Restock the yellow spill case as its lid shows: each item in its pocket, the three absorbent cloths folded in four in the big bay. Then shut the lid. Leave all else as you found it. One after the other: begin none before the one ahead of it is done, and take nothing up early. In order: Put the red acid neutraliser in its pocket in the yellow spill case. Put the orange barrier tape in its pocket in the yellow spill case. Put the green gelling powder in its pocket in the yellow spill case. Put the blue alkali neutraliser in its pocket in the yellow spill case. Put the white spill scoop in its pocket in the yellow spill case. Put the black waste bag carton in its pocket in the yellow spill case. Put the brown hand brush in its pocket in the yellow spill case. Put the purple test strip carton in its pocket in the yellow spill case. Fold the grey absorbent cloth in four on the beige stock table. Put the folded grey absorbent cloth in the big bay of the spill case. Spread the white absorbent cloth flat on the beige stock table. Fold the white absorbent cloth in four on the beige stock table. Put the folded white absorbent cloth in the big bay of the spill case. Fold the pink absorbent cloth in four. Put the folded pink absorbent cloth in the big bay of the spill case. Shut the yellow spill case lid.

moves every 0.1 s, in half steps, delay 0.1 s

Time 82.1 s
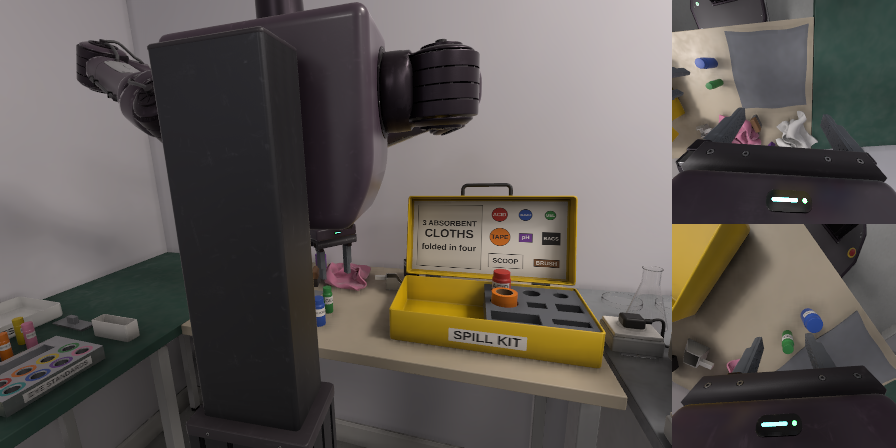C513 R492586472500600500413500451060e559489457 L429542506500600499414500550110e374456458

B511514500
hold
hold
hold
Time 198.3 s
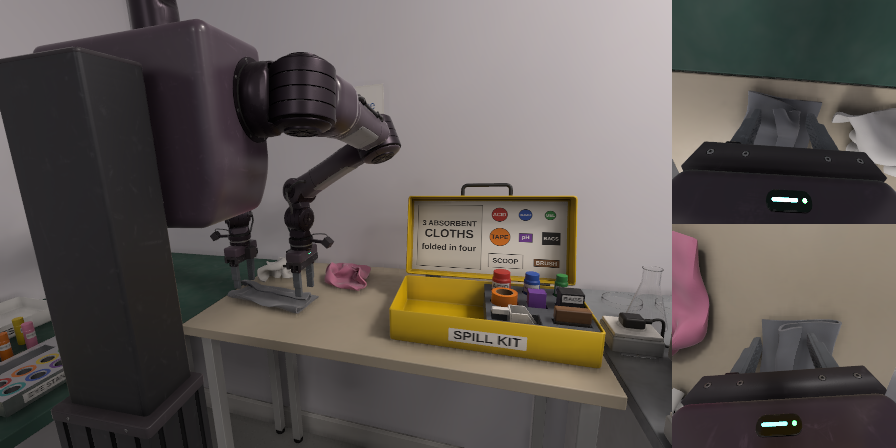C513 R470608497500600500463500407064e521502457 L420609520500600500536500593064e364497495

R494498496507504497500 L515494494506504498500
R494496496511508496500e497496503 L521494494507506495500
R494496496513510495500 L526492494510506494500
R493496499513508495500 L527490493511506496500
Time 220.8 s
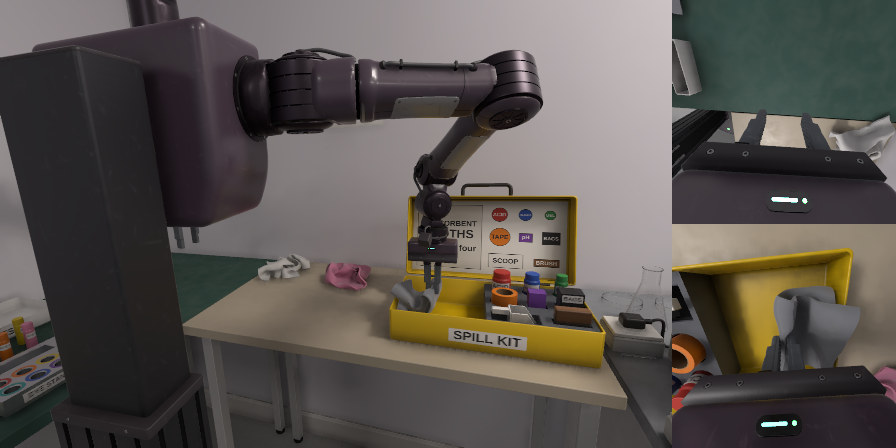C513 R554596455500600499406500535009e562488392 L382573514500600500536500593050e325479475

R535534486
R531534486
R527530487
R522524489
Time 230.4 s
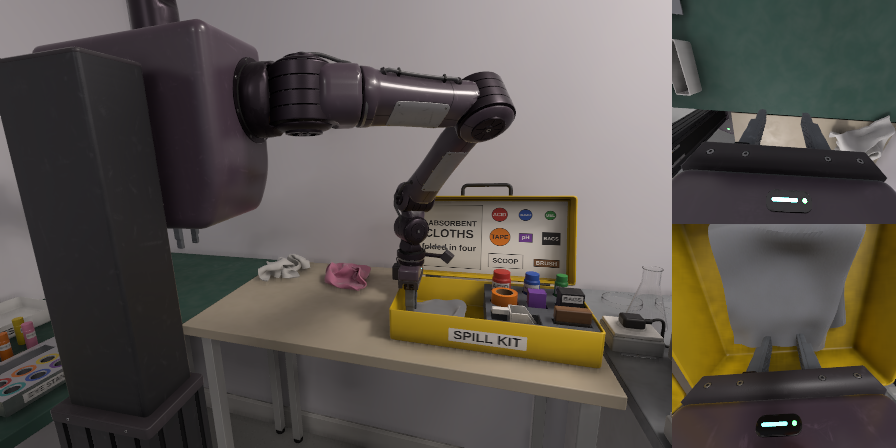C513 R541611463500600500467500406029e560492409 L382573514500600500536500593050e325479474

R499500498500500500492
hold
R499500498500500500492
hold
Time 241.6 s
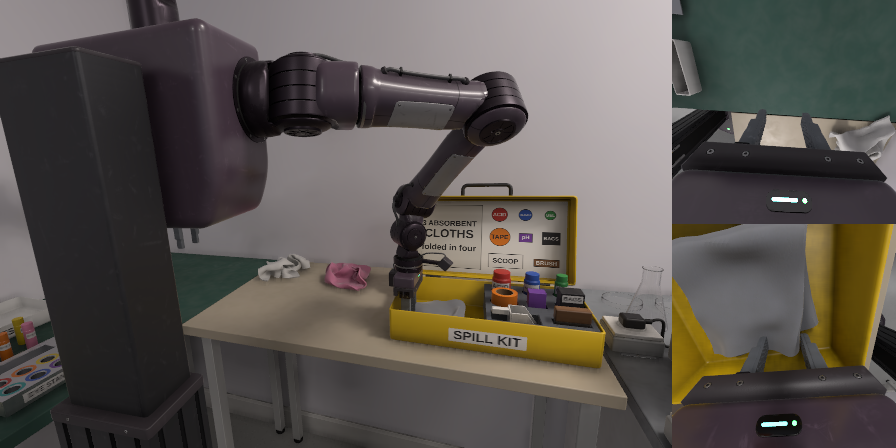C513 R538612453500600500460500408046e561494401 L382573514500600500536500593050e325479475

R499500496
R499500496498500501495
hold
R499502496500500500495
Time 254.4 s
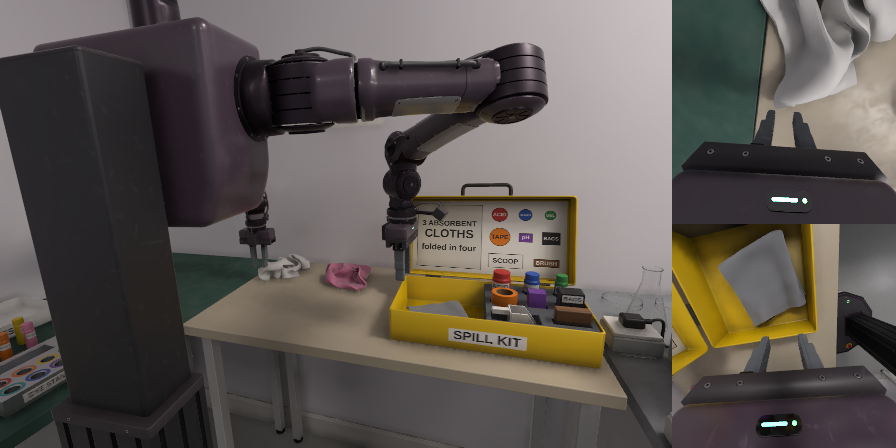C513 R534582451500600500457500410040e562486388 L429603542499600501597501475025e383491497

L500524506499502498500e519534494
L497524503e519532494
L498524501
L497524499
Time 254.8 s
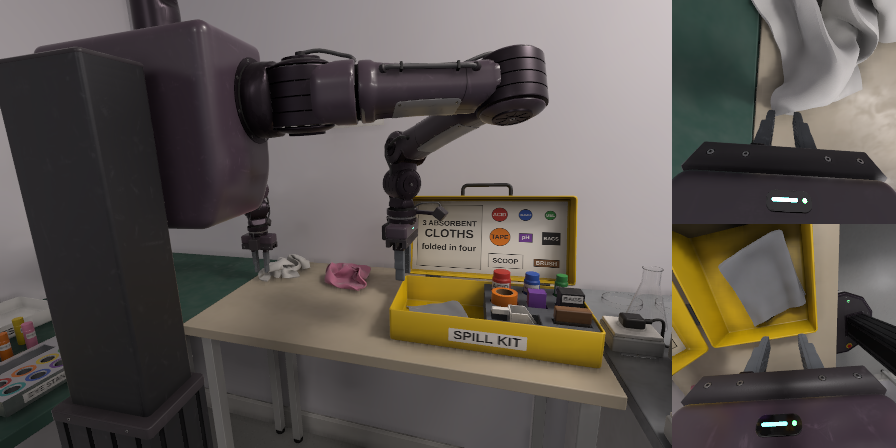C513 R534582451500600500457500410040e562487388 L429608543500600500596500473025e387497496

L497520499
L499516496
L497512497
L496506500
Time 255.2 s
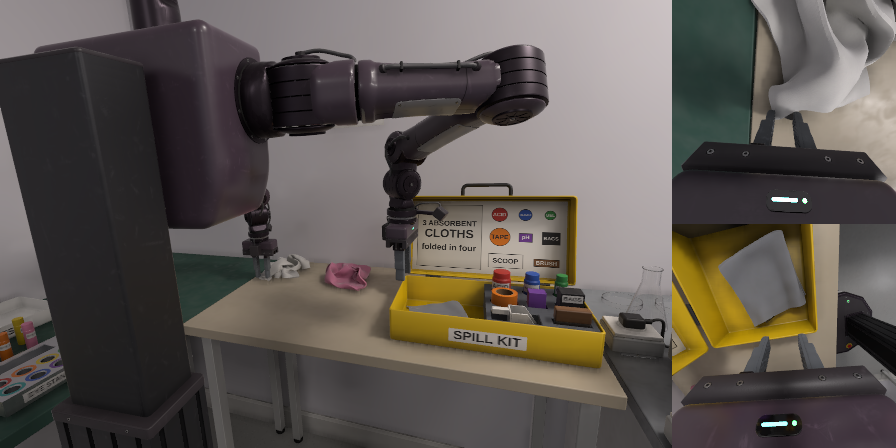C513 R534582451500600500457500410040e562487388 L429613543500600500596500473025e389501495

hold
L497500497
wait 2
L497500497
hold
L497502497
hold
L497502497
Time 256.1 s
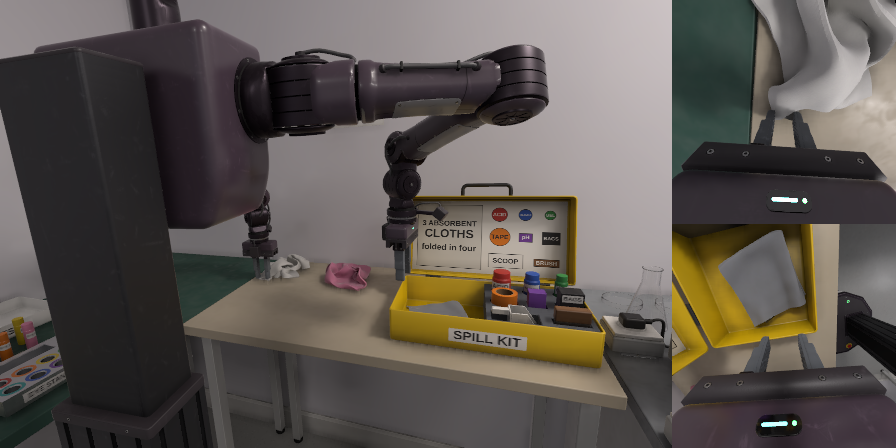C513 R534582451500600500457500410040e562487388 L429614544500600500596500473025e389502494

hold
hold
L497502497
hold
hold
L497502497
hold
hold
hold
L497504497
hold
L497504497
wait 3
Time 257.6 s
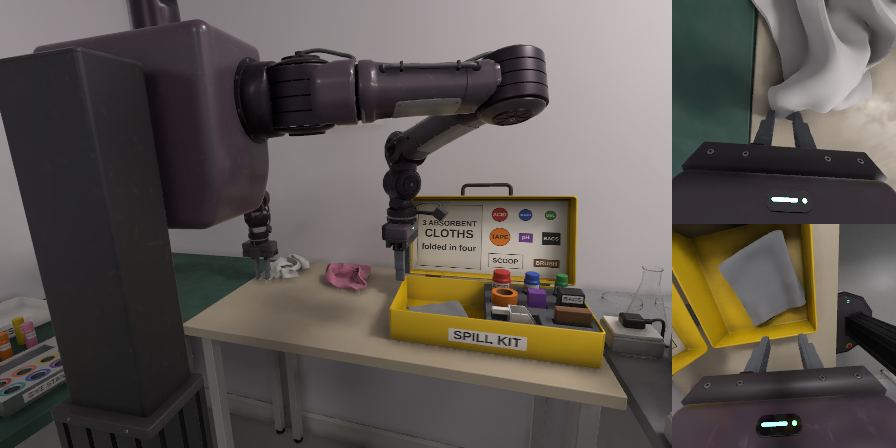C513 R534582451500600500457500410040e562487388 L429614544500600500596500474025e390503494

L497506497
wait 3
L497504497500500500490
L497504497500500500490
L497504497500500500490
hold
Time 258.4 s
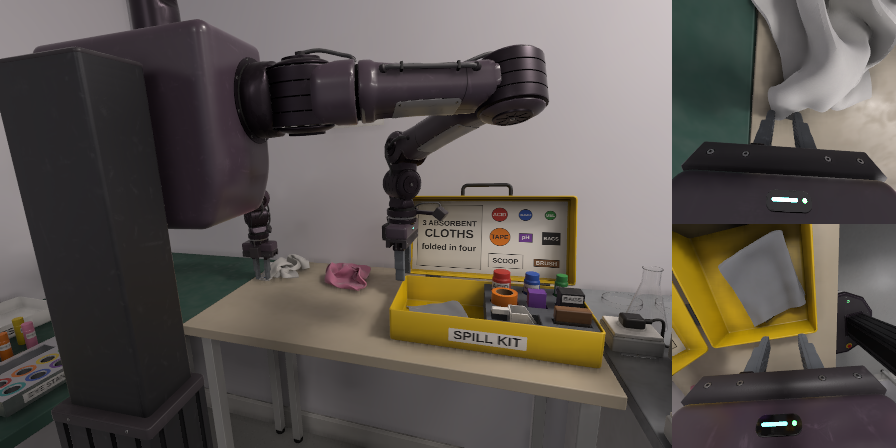C513 R534582451500600500457500410040e562487389 L429614544500600500596500474025e390503494

hold
L496504495498500501492
L496504495498500501492
L497504497500500500492
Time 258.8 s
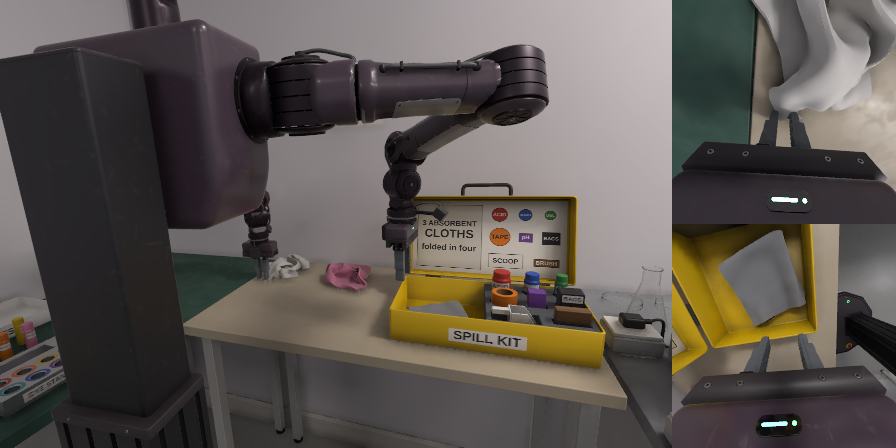C513 R534582451500600500457500410040e562487388 L429614544500600500596500474016e390503494

hold
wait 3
L498506494
hold
hold
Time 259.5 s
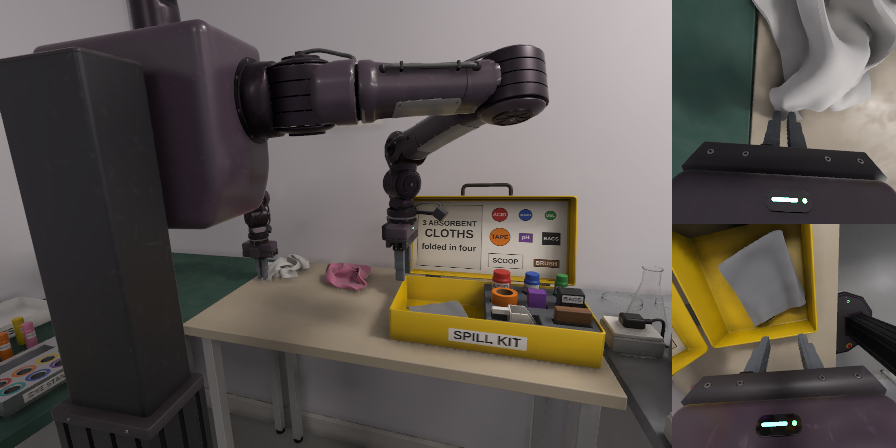C513 R534582451500600500457500410040e562487388 L429614544500600500596500474008e390503494

L499504496
hold
hold
L498506494
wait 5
L498504494
hold
L499506496
hold
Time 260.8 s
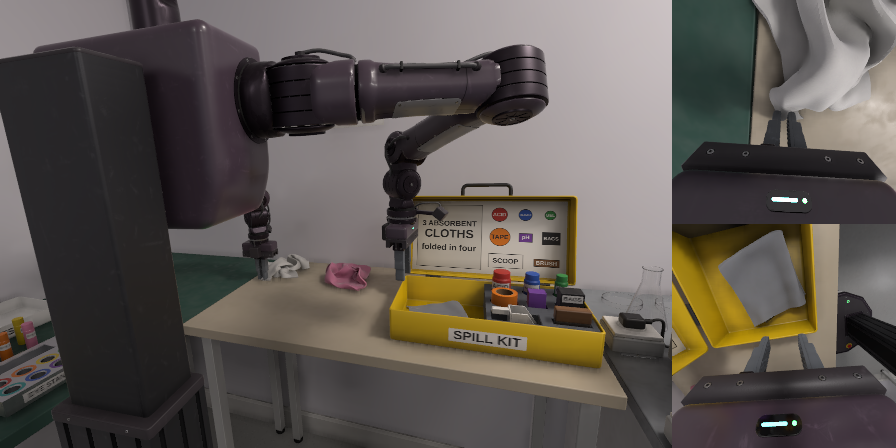C513 R534582451500600500457500410040e562487388 L429614544500600500596500474008e389503494

hold
hold
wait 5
L498504494
hold
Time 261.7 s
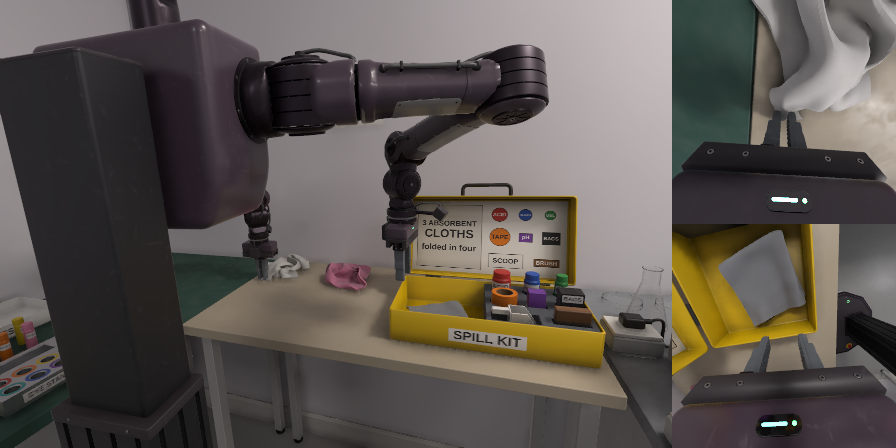C513 R534582451500600500457500410040e562487389 L429614544500600500596500474008e390503494

L499506496
hold
hold
hold
hold
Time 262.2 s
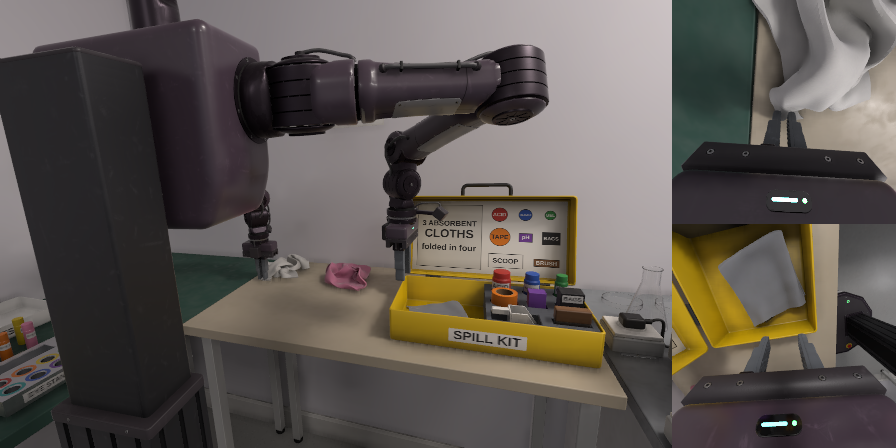C513 R534582451500600500457500410040e562487388 L429614544500600500596500474008e390503494

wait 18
L498494494
L496490491
L495486487500502500500
L493478483500506500500
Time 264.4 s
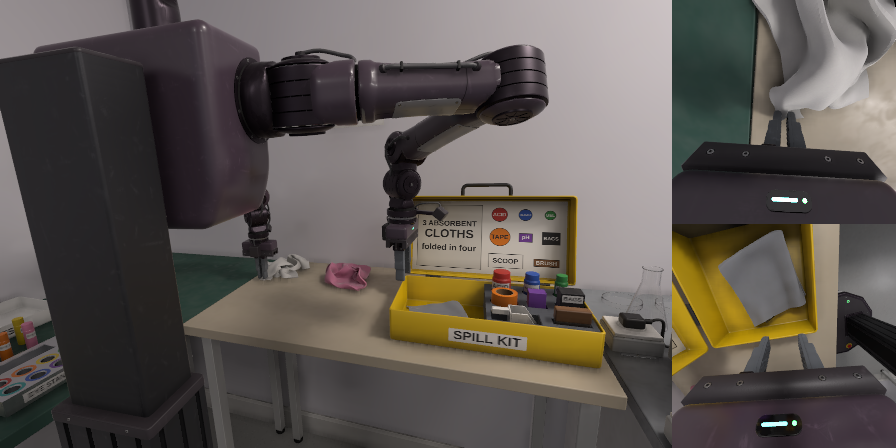C513 R534582451500600500457500410040e562487388 L429613543500600500596500474007e388502495

L491478478500510500495
L487486473500514500500
L487490473500516500500
L487492473498516501500
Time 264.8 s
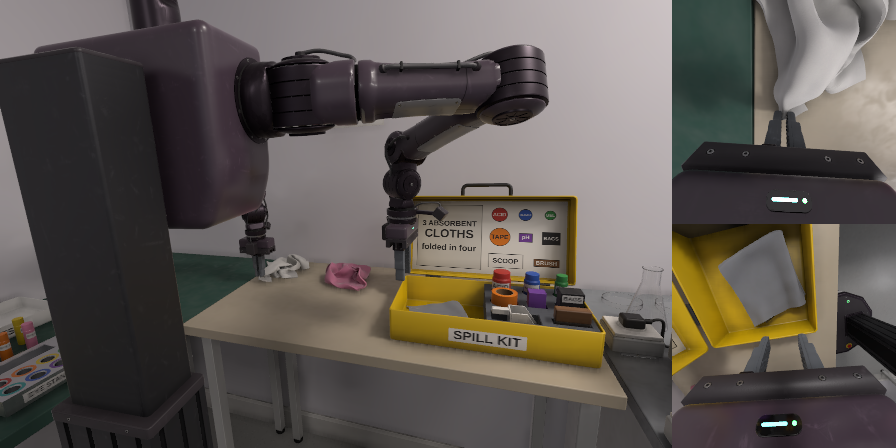C513 R534582451500600500457500410040e562487388 L428610539500600500594500466006e382497496

L489492478498514501500
L493494483500508500500
L496498489500504500500
hold
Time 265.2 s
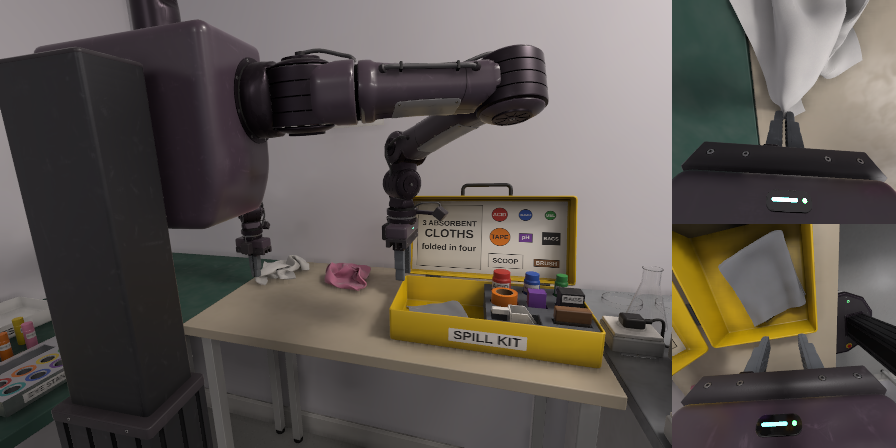C513 R534582451500600500457500410040e562487388 L426608534499600500591501458004e378494497

L497498499
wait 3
L497498499
hold
hold
R487498505500506500500 L494498491499504498500
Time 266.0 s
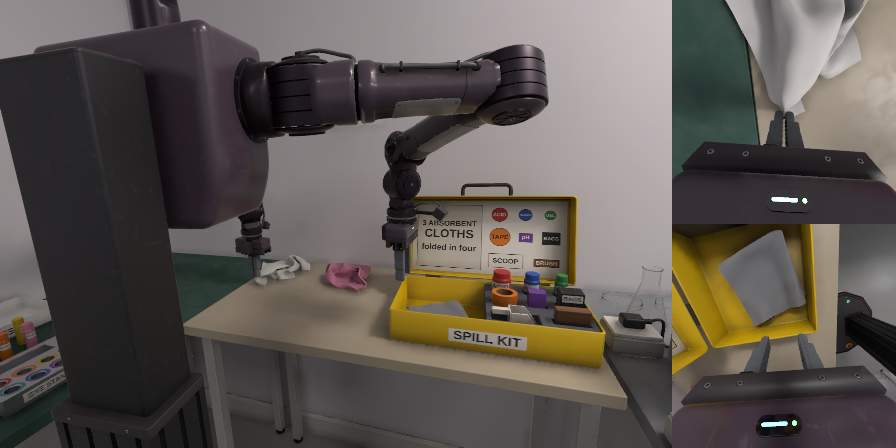C513 R534582451500600500457500410040e562487388 L426608534499600500590501457004e378494497

R473498513500514500500 L491498484499508498500
R462496517500518500500 L490498480500510500500
R457496521500520500500 L490498476500512500500
R455496522500522500500 L491498471500512500500
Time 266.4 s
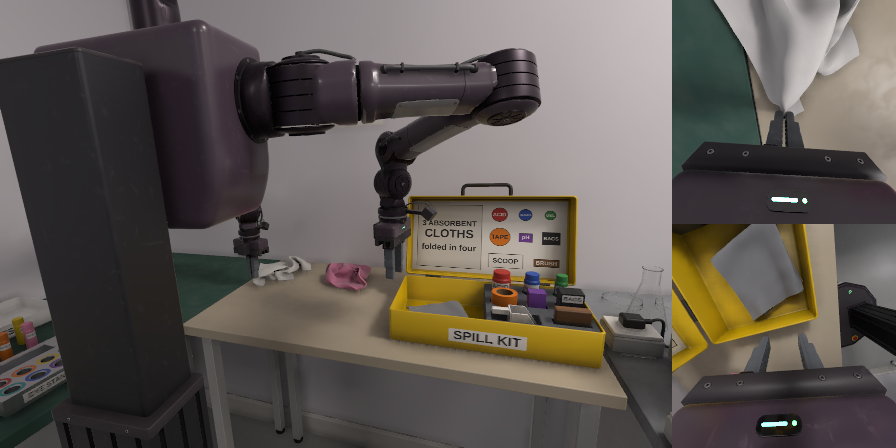C513 R528582454500600500448500415040e562487393 L425608531500600500587500452004e376493497

R455496522500524500500 L491498471500512500500
R453498523500524500500 L491498473499514498500
R453498523500522500500 L490496474499514498500
R453496523500522500500 L489496472500512500500
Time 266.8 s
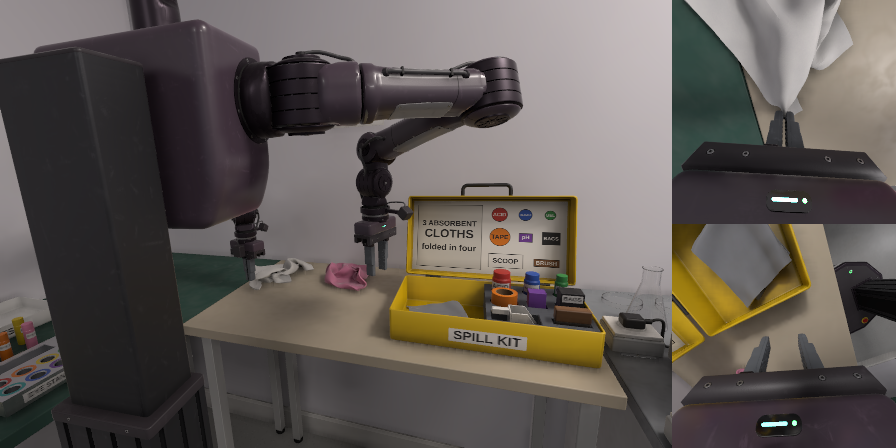C513 R518582460500600499433500426040e561487405 L423608525500600500582500443004e372491497

R453496523500524500500e487496555 L491498471500512500500e496498501
R455498522500524500500e485496553 L491498473500512500500e493490499
R455498522500522500500 L491498473500514500500e490492497
R455496522500522500500 L491498473500514500500e488500498
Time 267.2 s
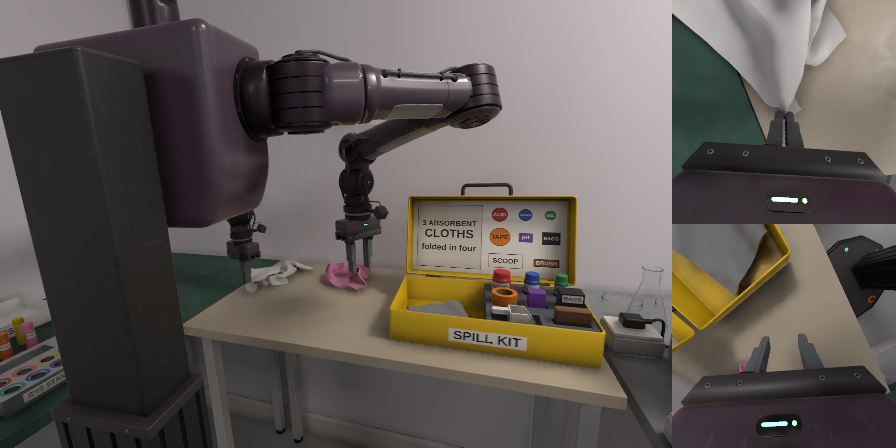C513 R508581465500600499421500439040e558486416 L421607519500600500577500436003e369489496

R456496524503522501500 L491496473500512500500e486502497
R456498524501522502500e476494553 L491498471500512500500e486504497
R457498526500522500500e470488555 L491498473500516500500e486508497
R460500529500520500500e469494553 L491498473500516500500e486508497
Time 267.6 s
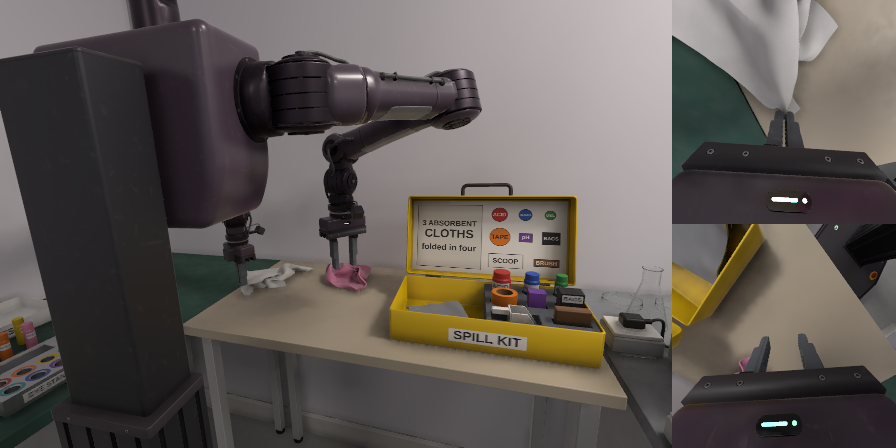C513 R499581471500600499411499454040e553486427 L420607513500600500570500428003e365489496

R463500532500518500500 L491498473500516500500e483506496
R466500533500516500500 L491500471500516500500e483508496
R467502535500516500500 L491500471500516500500e490506497
R467502537502514499500 L491498473500518500500e490504497
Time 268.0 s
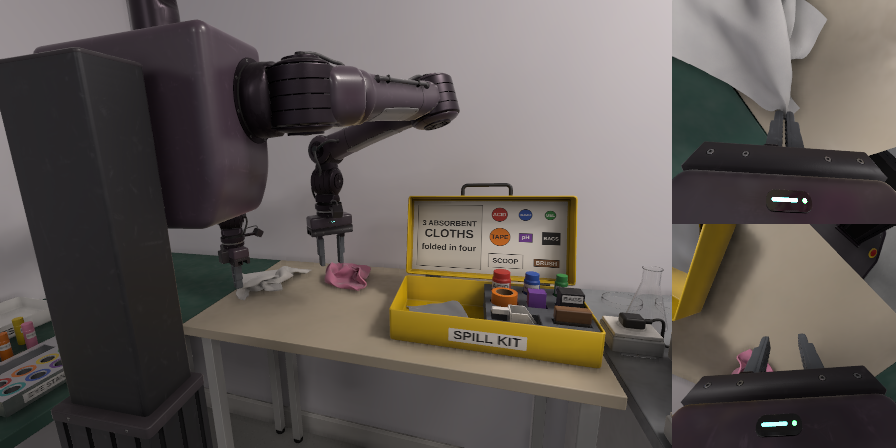C513 R490581479500600499406500466040e547486438 L418607508500600500560500420003e361491495

R467502537502514499500 L493498473500518500500e493500499
R469502536500514500500 L491500473500516500500e493500499
R469502536500514500500 L491498473500516500500e488506496
R469502536501514502500 L493498473500518500500e485510495
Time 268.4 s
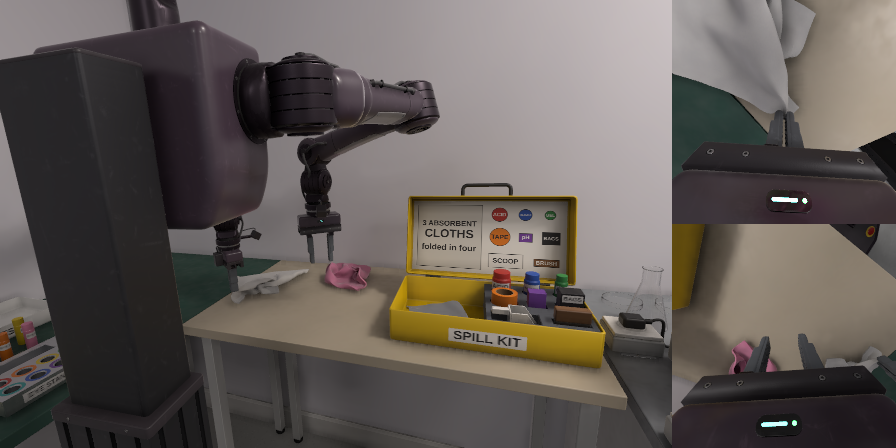C513 R483582487500600499403500477040e539487446 L416607502500600500549500413003e359491494

R469502536501514502500 L493500473500518500500e488508496
R473502535502514499500 L492500475500516500500
R476502531502512499500 L494498479500514500500
R479500523500510500500 L495498483500510500500
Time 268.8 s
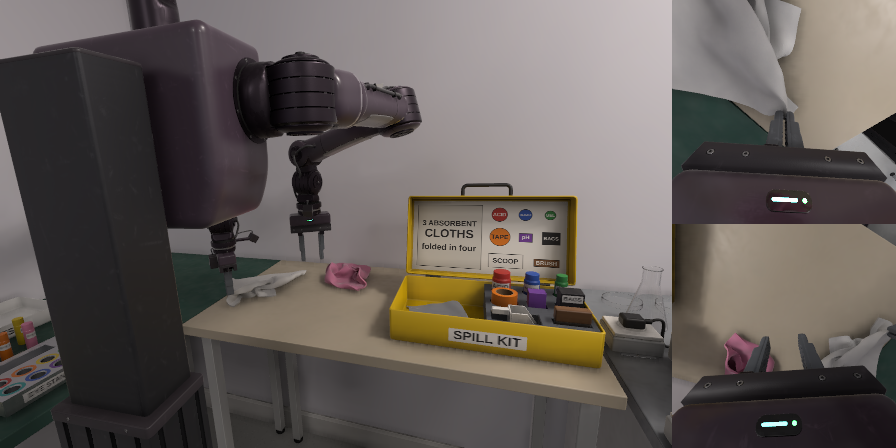C513 R477583496500600500401500488040e532489452 L415607497500600500538500407003e355492493

R484500515500508500500 L496500484500508500500
R494500507 L498498490
L500498496
R501498497
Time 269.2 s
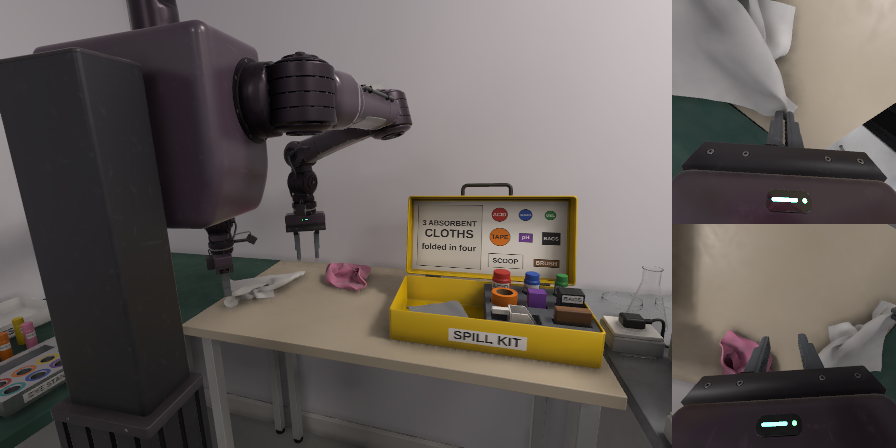C513 R474583499500600499400500492040e528490455 L414607495501600500533500406003e355492493

hold
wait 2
L501498497
L503498497
hold
